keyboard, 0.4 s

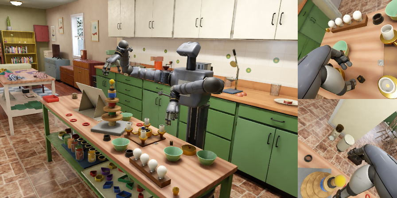R -246 233 1564, 0 100 0, -70 0 -71, 96, tips 15 -12 123, 21 106 124, 4 106 125, -13 107 122, -28 104 102. L 151 513 1359, 0 100 0, 26 0 97, 31, tips 15 -24 124, 24 -70 125, 6 -70 125, -10 -40 65, -21 -39 59. Base. Camera 663, 1 26 97, 100 -3 0

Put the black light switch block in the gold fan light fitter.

L> d16 f67 s18 q12 z6
